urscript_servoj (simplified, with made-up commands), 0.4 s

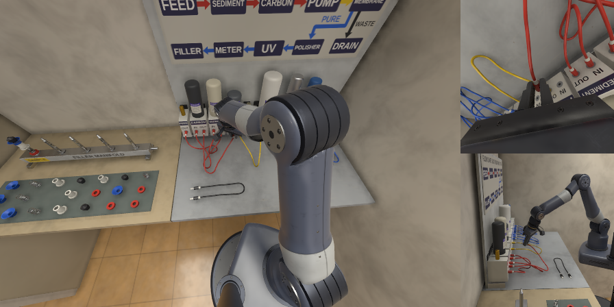R joints -47 40 77 -20 50 59, 477 362 129, 36 -1 -93, 2 100 0, 13. Torso joints 503. Base. Head 23 54. Camera 8 183 678, 54 23 -81, 39 -92 0
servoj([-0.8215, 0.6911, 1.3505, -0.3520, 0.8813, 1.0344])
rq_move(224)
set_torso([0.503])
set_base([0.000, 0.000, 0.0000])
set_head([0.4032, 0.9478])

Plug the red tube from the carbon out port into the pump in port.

servoj([-0.7575, 0.7777, 1.2613, -0.1820, 0.7699, 0.4723])
rq_move(255)
set_head([0.4005, 0.9459])
